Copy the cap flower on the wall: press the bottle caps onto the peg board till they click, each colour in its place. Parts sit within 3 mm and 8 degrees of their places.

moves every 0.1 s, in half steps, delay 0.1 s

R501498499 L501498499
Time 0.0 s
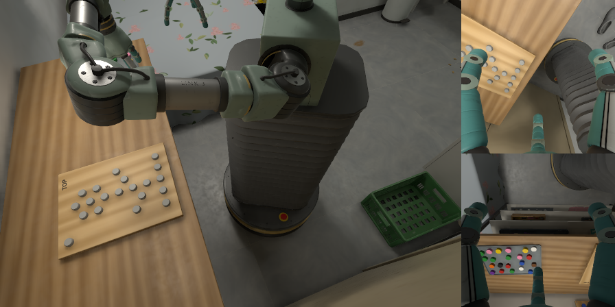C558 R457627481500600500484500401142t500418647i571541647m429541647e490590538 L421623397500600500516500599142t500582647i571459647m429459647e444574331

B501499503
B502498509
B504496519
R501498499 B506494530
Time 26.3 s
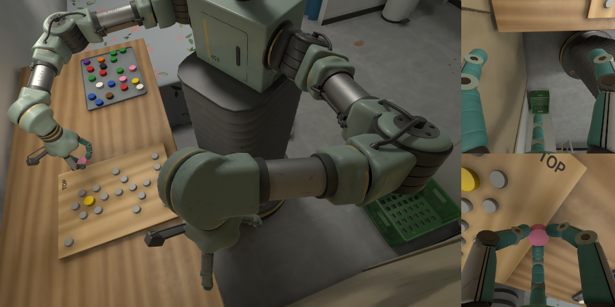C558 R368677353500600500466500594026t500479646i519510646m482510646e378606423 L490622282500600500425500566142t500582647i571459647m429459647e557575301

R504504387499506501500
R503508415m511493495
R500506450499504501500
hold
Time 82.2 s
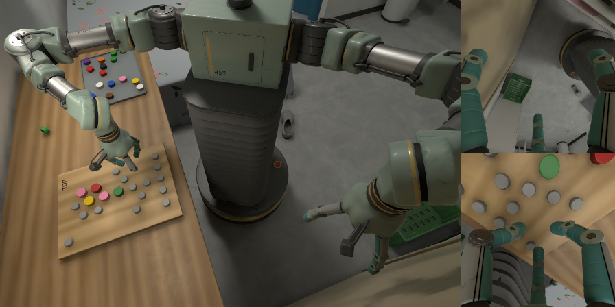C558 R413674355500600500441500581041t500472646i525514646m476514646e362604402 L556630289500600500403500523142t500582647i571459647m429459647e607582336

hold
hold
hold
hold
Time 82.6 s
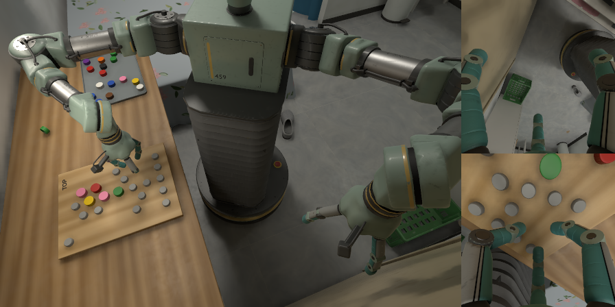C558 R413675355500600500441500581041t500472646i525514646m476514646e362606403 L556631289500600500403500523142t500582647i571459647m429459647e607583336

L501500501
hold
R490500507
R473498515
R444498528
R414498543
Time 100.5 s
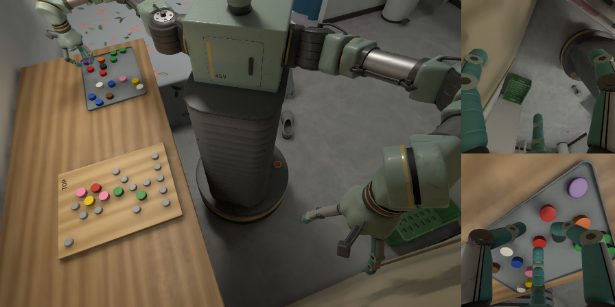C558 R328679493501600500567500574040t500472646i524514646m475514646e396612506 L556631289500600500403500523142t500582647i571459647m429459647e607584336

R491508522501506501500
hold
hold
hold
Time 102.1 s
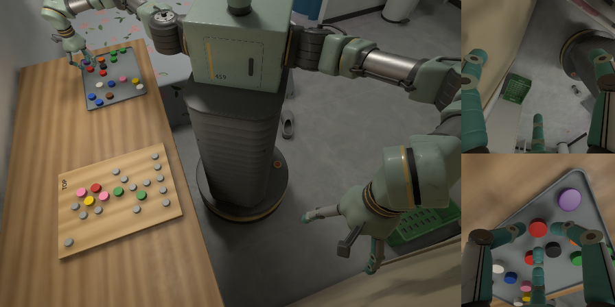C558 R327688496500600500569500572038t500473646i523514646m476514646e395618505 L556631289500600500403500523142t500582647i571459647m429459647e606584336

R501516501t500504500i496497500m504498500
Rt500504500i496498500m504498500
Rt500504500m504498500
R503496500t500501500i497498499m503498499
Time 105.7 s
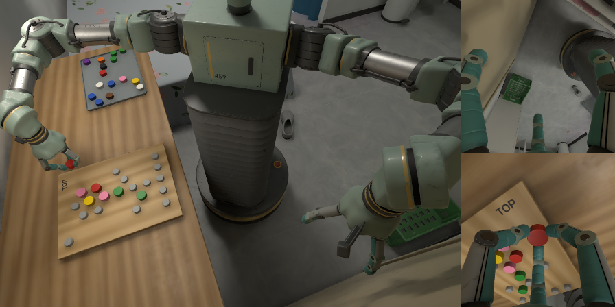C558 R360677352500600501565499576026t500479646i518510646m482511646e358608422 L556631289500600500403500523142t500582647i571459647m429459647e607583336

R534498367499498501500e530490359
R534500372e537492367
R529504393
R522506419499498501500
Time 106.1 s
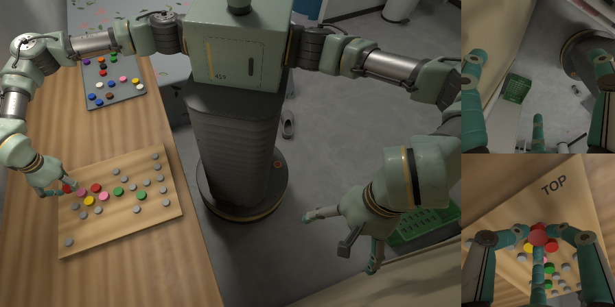C558 R365677331500600501565499576026t500479646i518510646m482511646e363606400 L556632289500600500403500523142t500582647i571459647m429459647e607583336

R513506452
hold
hold
Ri488492494m510493495
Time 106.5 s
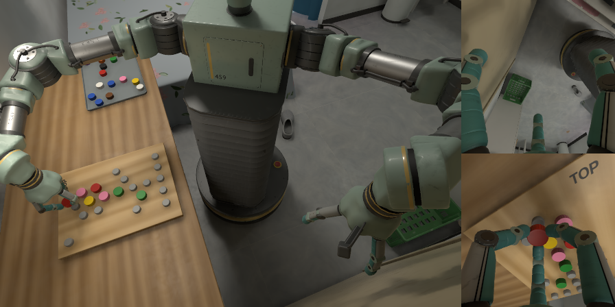C558 R366678324500600500564500577026t500479646i518510646m482511646e365607394 L556631289500600500403500523142t500582647i571459647m429459647e607583336

hold
hold
hold
hold
R501496504
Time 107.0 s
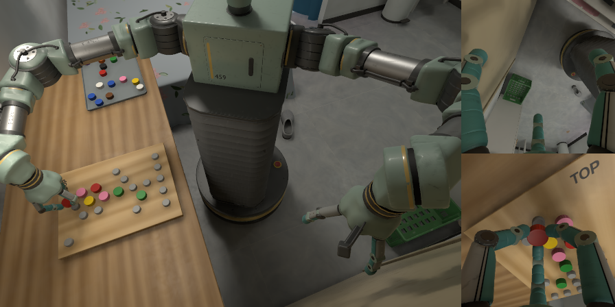C558 R366678324500600500564500577026t500479646i518510646m482510646e365607394 L556631289500600500403500523142t500582647i571459647m429459647e607583336

hold
hold
hold
R500512503
R501526501
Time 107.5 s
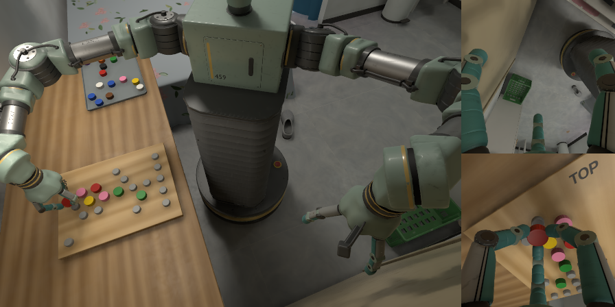C558 R366679325500600500564500577026t500479646i518510646m482510646e365607394 L556631289500600500403500523142t500582647i571459647m429459647e607583336

R503538503
R503538503
R501532501
R500526503
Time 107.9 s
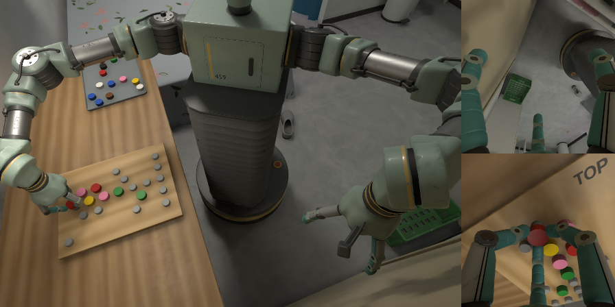C558 R367684325500600500564500577026t500479646i518510646m482510646e365609394 L556631289500600500403500523142t500582647i571459647m429459647e607583336

R501518501
R500512503
R501504501
hold
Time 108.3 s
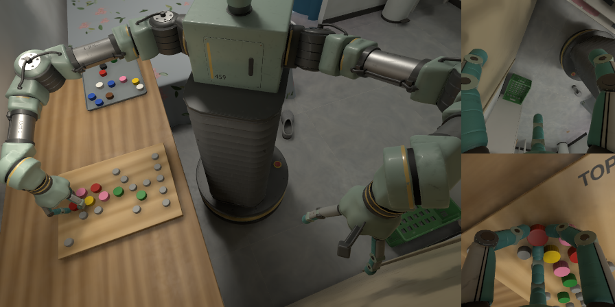C558 R366688325500600500564500577026t500479646i518510646m482510646e366612394 L556631289500600500403500523142t500582647i571459647m429459647e607583336

hold
R501504501t500519491i477485485m522487487
R501508501t500531481i464478469m535479472
R501514501t500536474i459475459m541476462
R500520503
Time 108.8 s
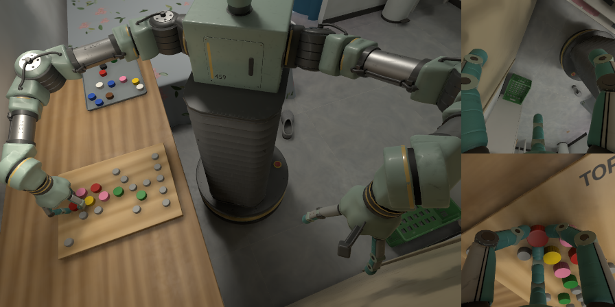C558 R367689325500600500564500577023t500480645i517509645m483510645e366612393 L556631289500600500403500523142t500582647i571459647m429459647e607583336

R500526503t500535475
R501530504t500534476
R501530504t500534477i459477461m540476462
hold
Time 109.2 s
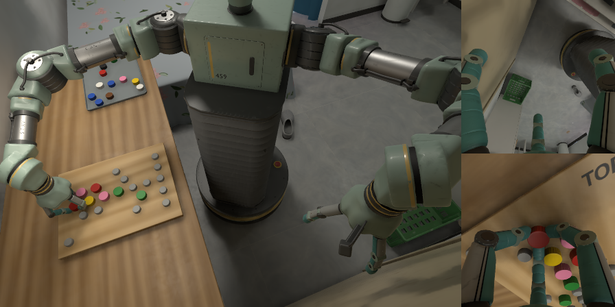C558 R367689324499600499564501577023t500481644i517509644m484510644e366613393 L556631289500600500403500523142t500582647i571459647m429459647e607583336

hold
R500518506t500527484i466481474m532480474
R500508506t500510496i486492494m513492494
R500504506t500499500i500500501m500500501
R500500506501500499500t500498500i501500500m499501500
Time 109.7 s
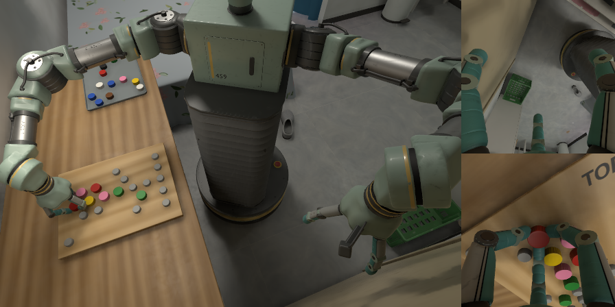C558 R367689324500600500564501577025t500480644i519510645m483511645e366612393 L556632289500600500403500523142t500582647i571459647m429459647e607584336

R500496506t500497500i502501500m498501500
R500490506t500501500i499499500m501499500
R500472506t500499500i501500500m499500500
R500452511
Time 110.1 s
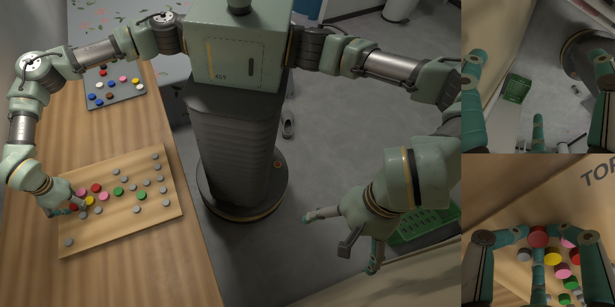C558 R366688325500600500564500577029t500477645i520511645m481512645e366612394 L556632289500600500403500523142t500582647i571459647m429459647e607583336

R496436539500498500500t500499499
R489432573500496500500i502501500m499501500
R484446608500492500500t500498501i503502501m497502501
R479466630500490500500t500497502i503503501m496502501
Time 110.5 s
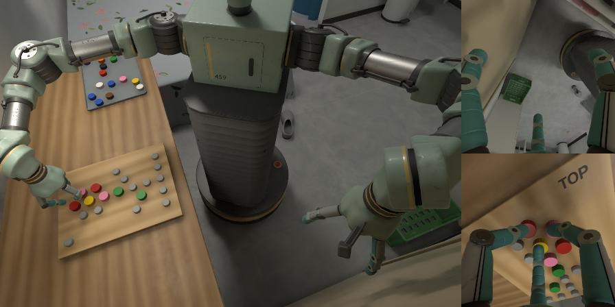C558 R365678334500600500563500578032t500476644i521511645m480513645e362607404 L556631289500600500403500523142t500582647i571459647m429459647e607583336

R477484639500488500500t500496502i503503501m496502501
R476494644500488500500i502502501m497501501
R477496642501488499500
R478498644501488499500
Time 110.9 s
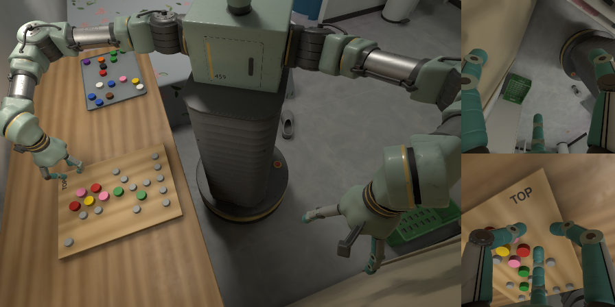C558 R361677357500600499557501582039t500472646i524514646m476514646e358608427 L556631289500600500403500523142t500582647i571459647m429459647e607583336

R478496644501488499500
R478496644500488500500
R478496644500488500500
R478498644501488501500e534532633
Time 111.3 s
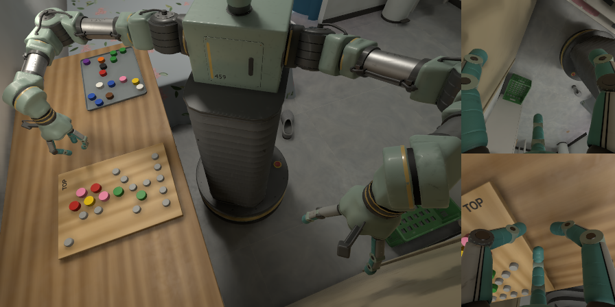C558 R358677377500600499552500585040t500472646i524514646m476514646e359611445 L556631289500600500403500523142t500582647i571459647m429459647e607583336

R477498642501488501500e541530629
R477498642503488500500e549532622
R477498642501488499500
R478498644501488499500
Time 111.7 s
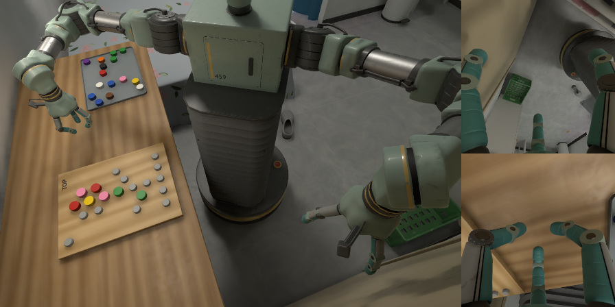C558 R354677400500600500546500589040t500472646i524514646m476514646e365616467 L556631289500600500403500523142t500582647i571459647m429459647e607584336

R478498644500488500500
R478496644500486500500e570492601
R477496642500486500500e575492597
R477496642501488501500e574492584
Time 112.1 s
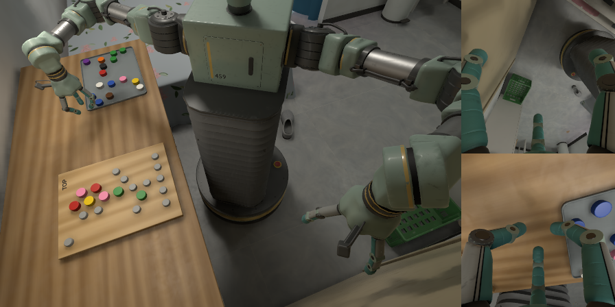C558 R349677426500600500539500592040t500472646i524514646m476514646e379617490 L556631289500600500403500523142t500582647i571459647m429459647e607584336

R476498644501488501500
R476496644501488501500
R477498645500488500500e572480562
R478496644500488500500e568480554
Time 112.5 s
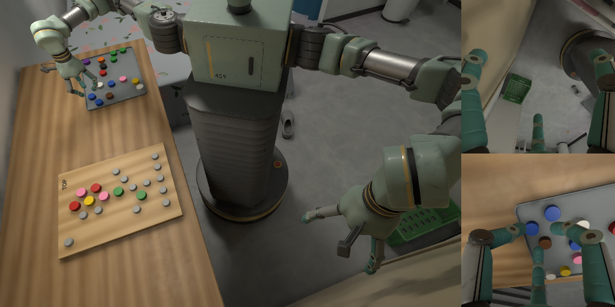C558 R345677450500600500533500595040t500472646i524514646m476514646e392614503 L556631289500600500403500523142t500582647i571459647m429459647e607583336

R478498644500488500500e562484546
R478498644501488501500e550480536
R477496642501488501500e544480530
R477496642501488501500e537480522
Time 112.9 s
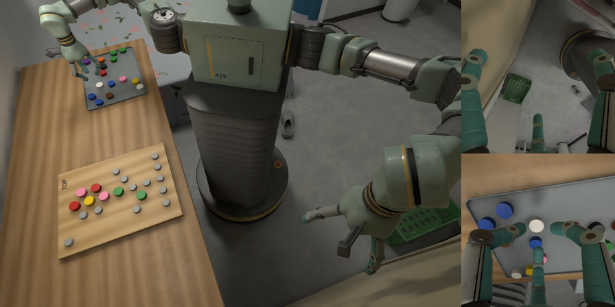C558 R341677473500600500526500597040t500472646i524514646m476514646e401611509 L556631289500600500403500523142t500582647i571459647m429459647e607583336

R478498644500488500500e531486518
R478500644500486500500
R479502641500486500500
R477508634501488501500
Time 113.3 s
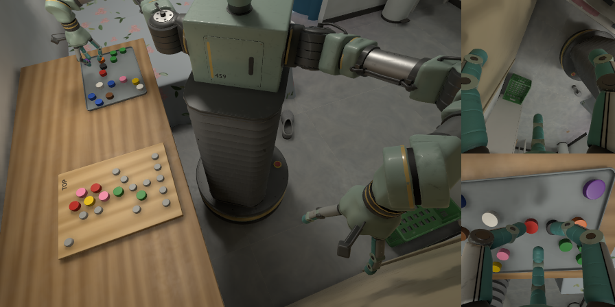C558 R338677493500600500520500598040t500472646i524514646m476514646e405609511 L556631289500600500403500523142t500582647i571459647m429459647e607583336

R482516610501490501500
R488522580501492501500
R496518545
R498510521
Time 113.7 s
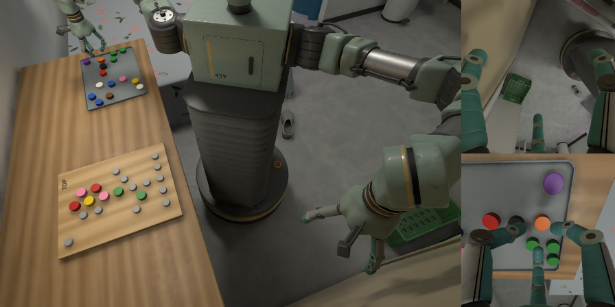C558 R335680511500600500514500599040t500472646i524514646m476514646e404609511 L556631289500600500403500523142t500582647i571459647m429459647e607583336

hold
hold
hold
R503516500e503520500
R504534499
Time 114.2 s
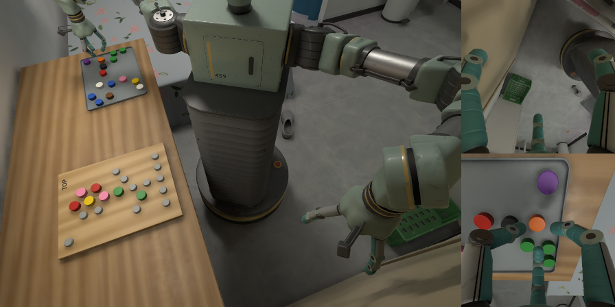C558 R335681512500600500514500599040t500472646i524514646m476514646e404610511 L556631289500600500403500523142t500582647i571459647m429459647e607583336

R504548499
R503550500t500503500i497498500m503498500
R501540501t500504500i496498500m504497500
R501528501i496498500
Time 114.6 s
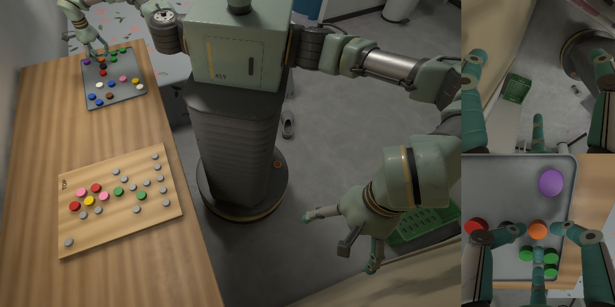C558 R335689512500600500514500599036t500474646i523513647m478513647e404616511 L556631289500600500403500523142t500582647i571459647m429459647e606584336

R501516501t500504500i496498500m504497500
Rt500504500i496498500m504498500
Ri496498500
Rt500501499i497498498m503498498
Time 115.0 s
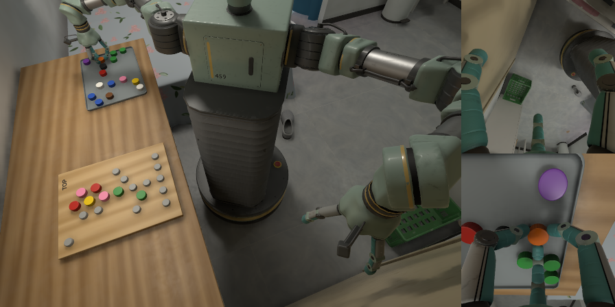C558 R335691512500600500514500599028t500478646i519511647m481511647e404617511 L556631289500600500403500523142t500582647i571459647m429459647e606584336

R501496501t500505498i492495496m508495496
R501492501t500509496i487492493m513492493
R503474500i487493494m513493494
R503452494
R508430471e510460507
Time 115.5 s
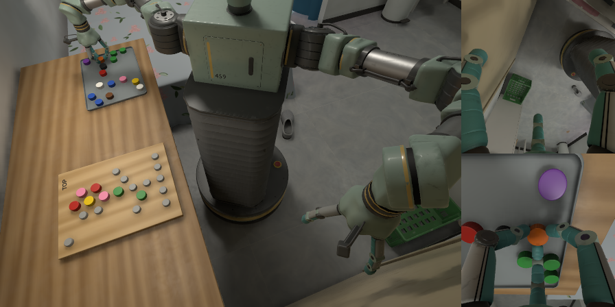C558 R335689512500600500514500599026t500479646i518510646m482510646e404615511 L555631289500600500403500523142t500582647i571459647m429459647e606584336

R513420438
R520434402
R522454378
R526476364e489492494
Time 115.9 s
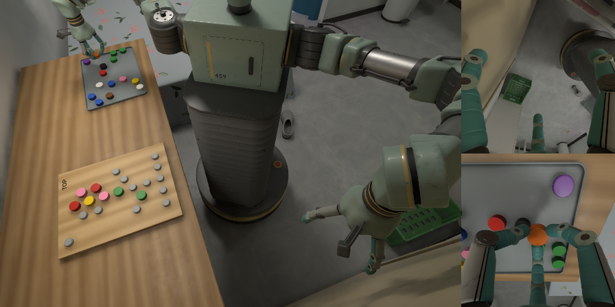C558 R337678501500600500514500599026t500479646i518510646m482510646e406608512 L556631289500600500403500523142t500582647i571459647m429459647e607584336

R526490358e478508488
R527496357e472518485
R526498355499502499500
R526498355
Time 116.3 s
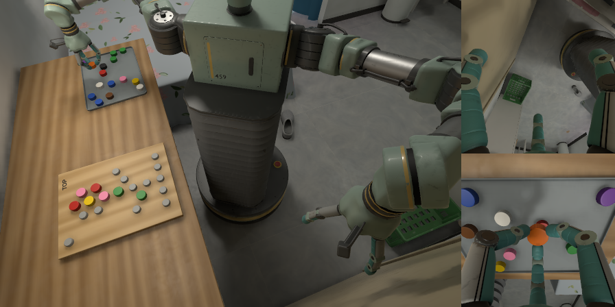C558 R340677481500600501514499599026t500479646i518510646m482510646e403609511 L556631289500600500403500523142t500582647i571459647m429459647e607584336

R526498355e442514461
R527498357e438518454
R527498357e432524446
R527496357
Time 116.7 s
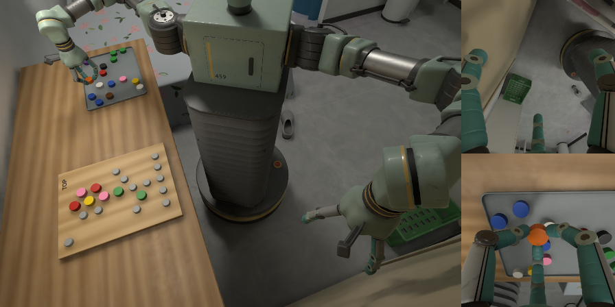C558 R345677454500600501515499599026t500479646i518510646m482510646e392612503 L556632289500600500403500523142t500582647i571459647m429459647e607584336

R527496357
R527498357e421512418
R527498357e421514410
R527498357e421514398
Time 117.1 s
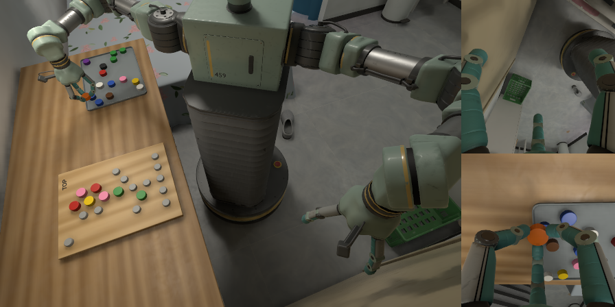C558 R348677433500600500515499599026t500479646i518510646m482510646e383614494 L556632289500600500403500523142t500582647i571459647m429459647e607583336

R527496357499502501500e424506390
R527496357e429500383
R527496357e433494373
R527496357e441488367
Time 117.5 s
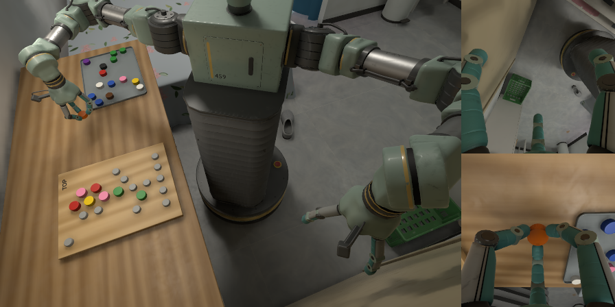C558 R352677409500600500516500599026t500479646i518510646m482510646e370615477 L556631289500600500403500523142t500582647i571459647m429459647e607583336

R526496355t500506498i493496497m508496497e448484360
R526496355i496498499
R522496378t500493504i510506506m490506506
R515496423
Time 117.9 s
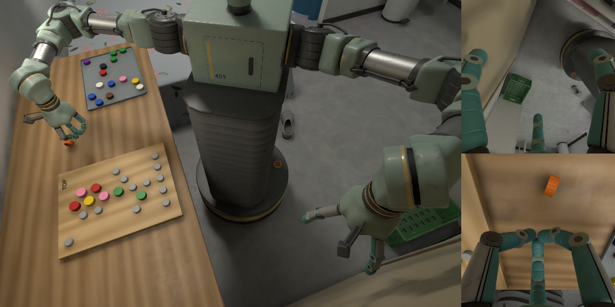C558 R357677382500600500516500599002t500489642i507504641m494503641e359612450 L556631289500600500403500523142t500582647i571459647m429459647e607583336

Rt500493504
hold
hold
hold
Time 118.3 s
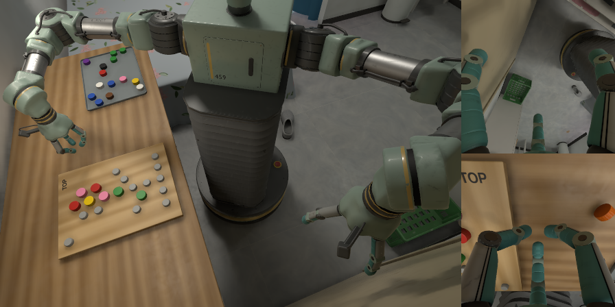C558 R358677375500600500516500599022t500481647i517510647m484509647e359611446 L556631289500600500403500523142t500582647i571459647m429459647e607583336

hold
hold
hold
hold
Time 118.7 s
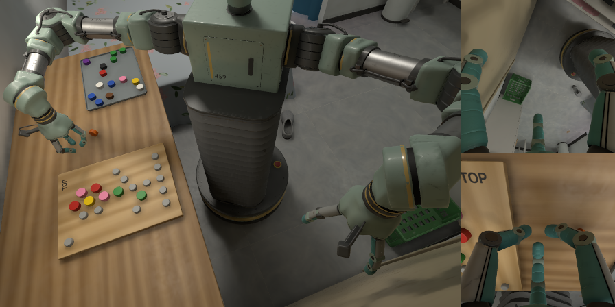C558 R358677375500600500516500599023t500481647i517510647m483509647e359611446 L556631289500600500403500523142t500582647i571459647m429459647e607583336

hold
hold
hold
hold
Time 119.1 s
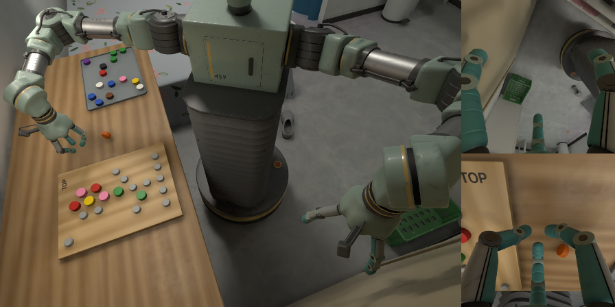C558 R358677375500600500516500599023t500481647i517510647m483509647e359611446 L556631289500600500403500523142t500582647i571459647m429459647e607583336

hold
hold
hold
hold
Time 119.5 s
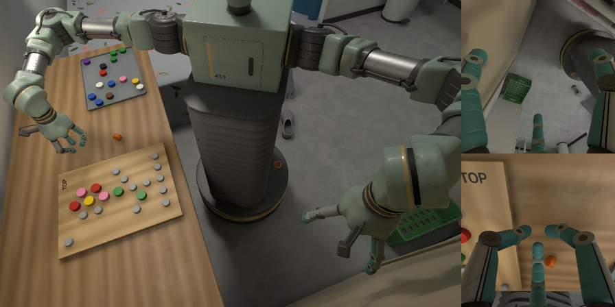C558 R358677375500600500516500599023t500481647i517510647m483509647e359611446 L556631289500600500403500523142t500582647i571459647m429459647e607583336

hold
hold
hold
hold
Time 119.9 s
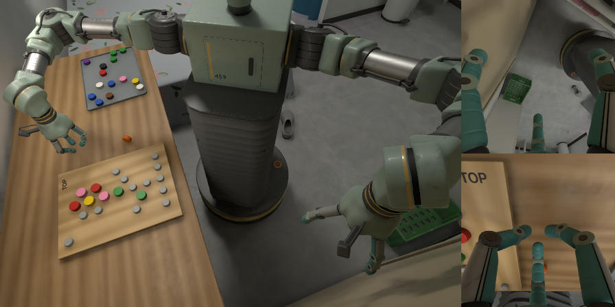C558 R358677375500600500516500599023t500481647i517510647m483509647e359611446 L556631289500600500403500523142t500582647i571459647m429459647e607583336

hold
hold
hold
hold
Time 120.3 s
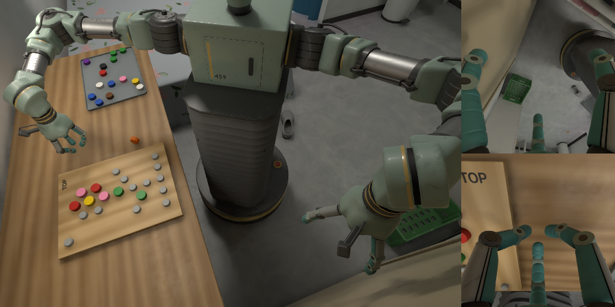C558 R358677375500600500516500599023t500481647i517510647m483509647e359611446 L556631289500600500403500523142t500582647i571459647m429459647e607583336

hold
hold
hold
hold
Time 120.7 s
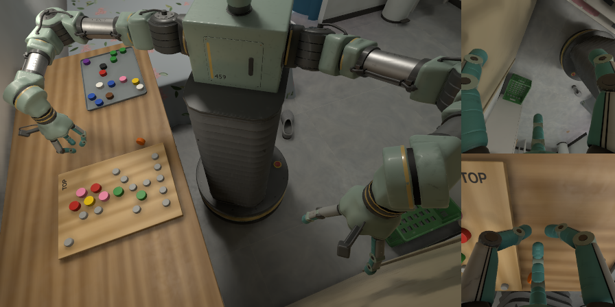C558 R358677375500600500516500599023t500481647i517510647m483509647e359611446 L556631289500600500403500523142t500582647i571459647m429459647e607583336

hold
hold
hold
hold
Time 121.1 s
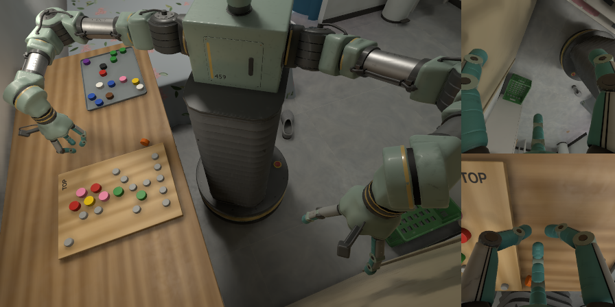C558 R358677375500600500516500599023t500481647i517510647m483509647e359611446 L556631289500600500403500523142t500582647i571459647m429459647e607583336

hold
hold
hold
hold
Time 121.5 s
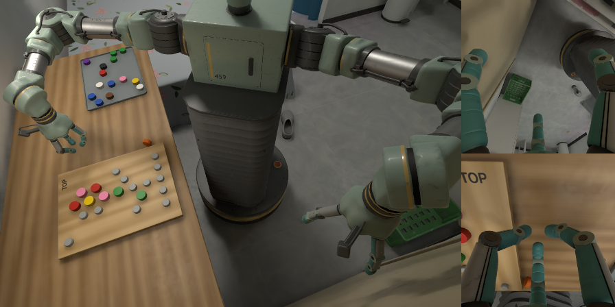C558 R358677375500600500516500599023t500481647i517510647m483509647e359611446 L556631289500600500403500523142t500582647i571459647m429459647e607583336

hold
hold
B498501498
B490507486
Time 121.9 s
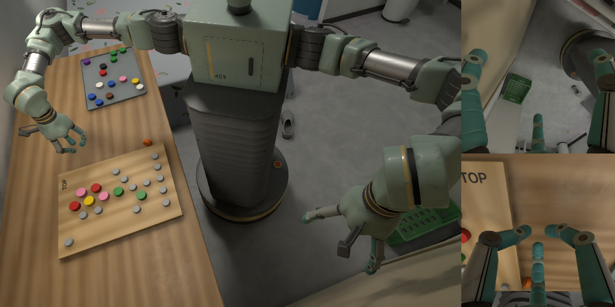C558 R358677375500600500516500599023t500481647i517510647m483509647e359611446 L555632289500600500403500523142t500582647i571459647m429459647e607583336

B477516469
B467524456
B465525454
B471520463
